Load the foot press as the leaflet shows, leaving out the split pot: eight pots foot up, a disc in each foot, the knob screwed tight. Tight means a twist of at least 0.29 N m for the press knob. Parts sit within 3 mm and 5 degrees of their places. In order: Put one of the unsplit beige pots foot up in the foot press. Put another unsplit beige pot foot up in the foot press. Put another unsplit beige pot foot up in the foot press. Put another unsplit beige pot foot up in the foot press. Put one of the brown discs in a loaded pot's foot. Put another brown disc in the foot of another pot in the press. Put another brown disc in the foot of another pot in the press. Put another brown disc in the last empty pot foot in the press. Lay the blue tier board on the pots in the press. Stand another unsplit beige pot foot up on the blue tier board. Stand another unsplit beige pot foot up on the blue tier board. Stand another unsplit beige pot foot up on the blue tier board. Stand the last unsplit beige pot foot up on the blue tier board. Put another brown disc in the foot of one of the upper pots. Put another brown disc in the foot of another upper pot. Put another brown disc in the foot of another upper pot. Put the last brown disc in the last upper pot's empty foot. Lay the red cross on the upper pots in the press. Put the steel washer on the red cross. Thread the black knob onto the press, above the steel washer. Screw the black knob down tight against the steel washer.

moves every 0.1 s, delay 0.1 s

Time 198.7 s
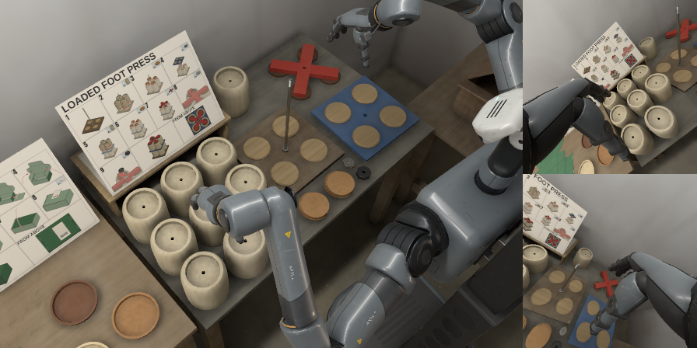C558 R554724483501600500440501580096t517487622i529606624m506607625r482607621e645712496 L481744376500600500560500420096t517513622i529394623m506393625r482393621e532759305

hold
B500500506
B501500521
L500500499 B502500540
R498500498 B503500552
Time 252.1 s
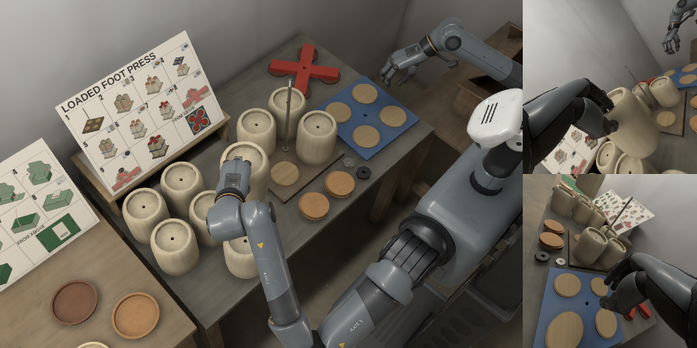C558 R604800526483598497402482487022t517527624i525567625m506566624r487541566e706775483 L491762413502589545496545411014t516468623i525438625m506437625r487458557e529783313

L523530539501505500500
L524531538502505500500
L524533536502505500500
L523535535
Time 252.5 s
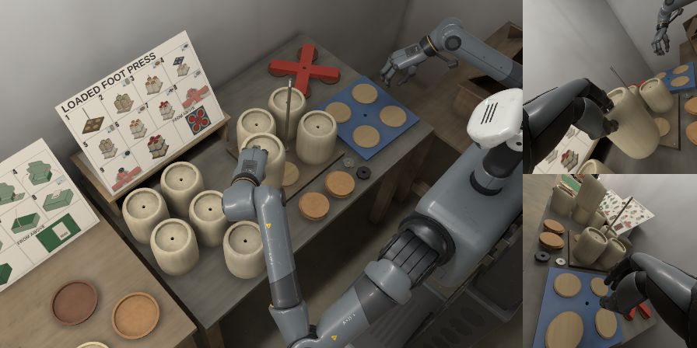C558 R604800526483598497402482487022t517527624i525567625m506566624r487541566e706775483 L501775430507589544488545411014t516468623i525438625m506437625r487458557e528785317

L522536534501502501500
L523537532
L522538530
L520535526
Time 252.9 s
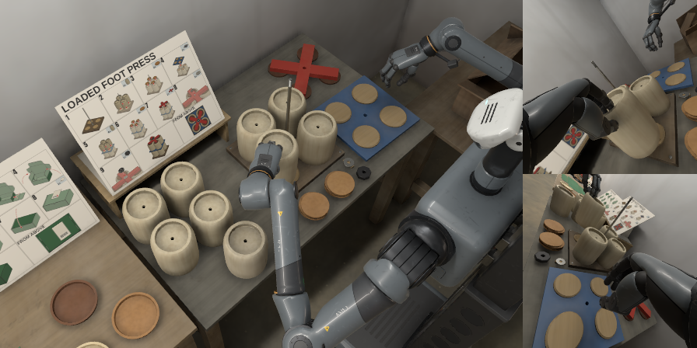C558 R604800526483598497402482487022t517527624i525567625m506566624r487541566e706775483 L511792445507590544485545412014t516468623i525438625m506437625r487458557e527789322

L517531522
L513523516
L508515511
L504507505
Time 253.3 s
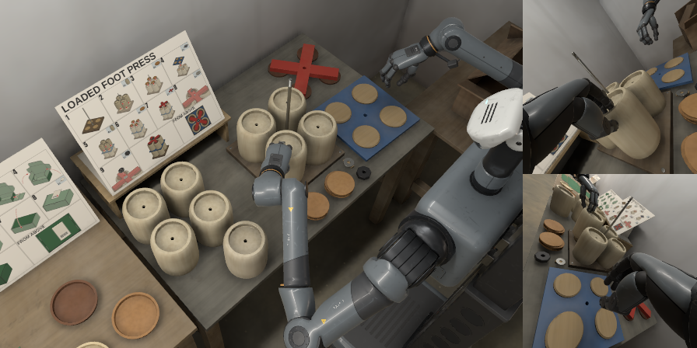C558 R604800526483598497402482487022t517527624i525567625m506566624r487541566e706775483 L517804453507589544485545412014t516468623i525438625m506437625r487458557e529795327

hold
L501500500
L500499500
hold
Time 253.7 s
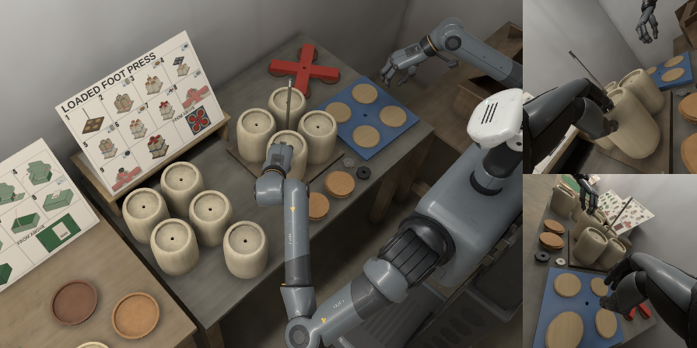C558 R604800526483598497402482487022t517527624i525567625m506566624r487541566e706775483 L518805454507589544485545412014t516468623i525438625m506437625r487458557e529797328

hold
L500502500
L500505500
L500506500
L499505501
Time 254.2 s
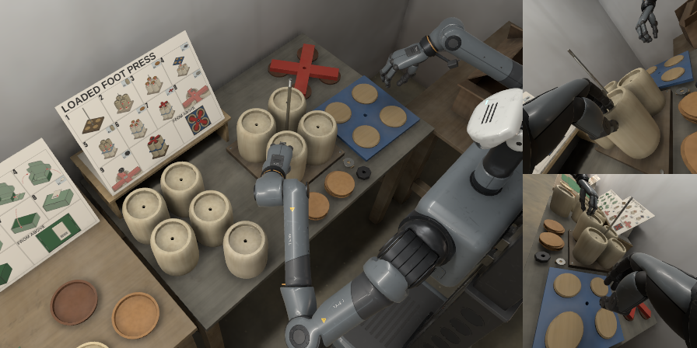C558 R604800526483598497402482487022t517527624i525567625m506566624r487541566e706775483 L517807454507589544485545412014t516468623i525438625m506437625r487458557e530797328

L499505500
L500504500
L501504499
L500504499t504482494m500511495r500499499
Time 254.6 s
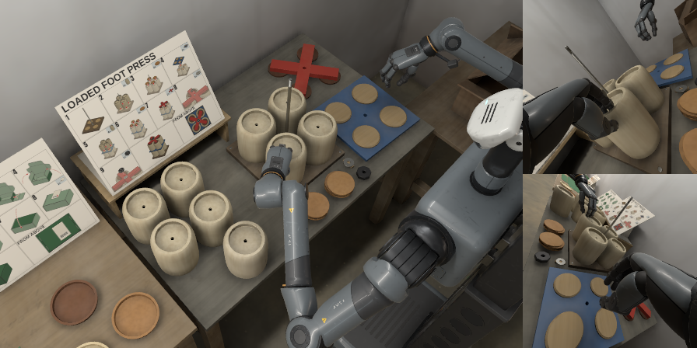C558 R604800526483598497402482487022t517527624i525567625m506566624r487541566e706775483 L517809455507589544485545412014t516468623i525438625m506437625r487458557e530798328

hold
L500501500500500499500t503486496i499508498m500508497
Lt500495499i500503499m500503499r500501501
Lt499500500i500499500m500499500
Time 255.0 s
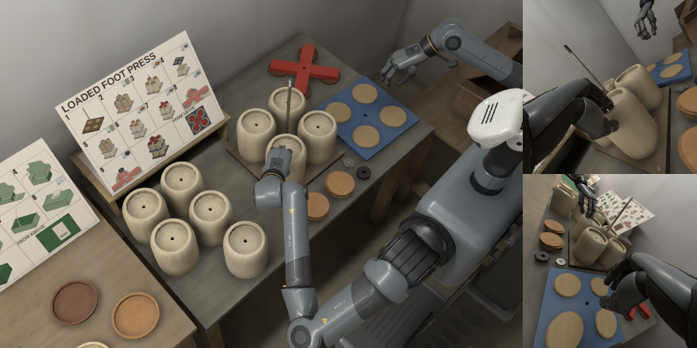C558 R605800526482598497402482487022t517527624i525567625m506566624r487541566e706775483 L517810455507589545486545412014t517468623i525438625m506437625r486457556e531798328

Lt500501500m500499500
Lt500502500i500499500m500498500
Lt500502500i500499500m500498500
Lt500502500i500499500
hold
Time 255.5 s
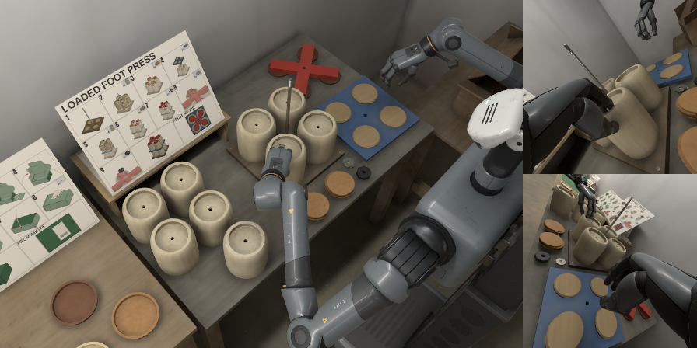C558 R604800526483598497402482487022t517527624i525567625m506566624r487541566e706775483 L517811455508589544486545412020t516471623i525435625m506434625r487458557e531798328

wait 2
R497502495t500495500i500505500m500506500 L500492500
R494505490500499500500t500489500i501510500m500512500 L500484500
R491508485500497500500t500485500i501515500m500516500 L500479500499501501500i500499500r500501504
R489510481501495499500t500483500i502517500m500517500 L500478499498503501500r500501505
